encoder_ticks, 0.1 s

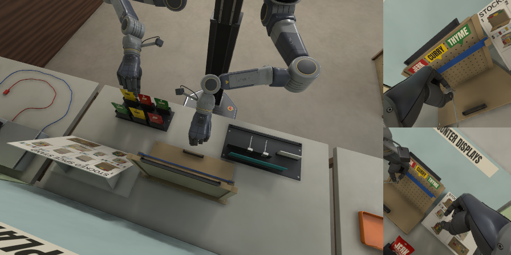R joints 79 89 -92 121 45 -38 50, 512 -237 296, 41 10 -91, 88 21 42, 5, tips 15 32 125, 16 61 125, 6 44 75, -10 40 66, -21 39 60. L joints 19 84 -95 84 37 -70 82, 611 29 205, 19 -2 -98, -98 -6 -19, 0, tips 15 -35 124, 16 -56 125, 7 -45 63, -10 -42 56, -22 -42 51. Torso joints 594. Base. Camera 870 99 874, -42 -13 -90, -29 96 0
2949,3058,1002,3422,2563,1613,2616,5,15,32,125,16,61,125,6,44,75,-10,40,66,-21,39,60,2259,2998,963,3009,2466,1253,2982,0,15,-35,124,16,-56,125,7,-45,63,-10,-42,56,-22,-42,51,594,0,0,2048

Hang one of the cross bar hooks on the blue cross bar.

2949,3059,1002,3422,2565,1614,2615,5,14,32,125,15,61,126,6,43,75,-10,40,66,-21,40,60,2162,3017,1000,2898,2498,1246,2946,0,17,-54,117,19,-39,118,7,-45,63,-10,-43,56,-21,-42,51,594,0,0,2048
